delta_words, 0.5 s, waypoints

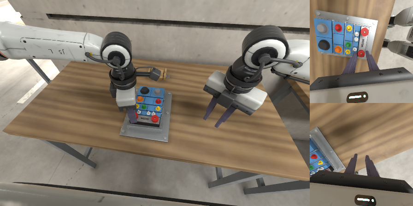R 200 378 227, 0 100 0, 73 0 -68, 32. L -83 403 263, 0 100 0, 14 0 -99, 35. Base. Head 5 52. Camera 490, 0 78 62, 100 0 0

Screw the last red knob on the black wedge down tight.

R right 0 L right 3 near 3 ccw 61 close 4 B500500500
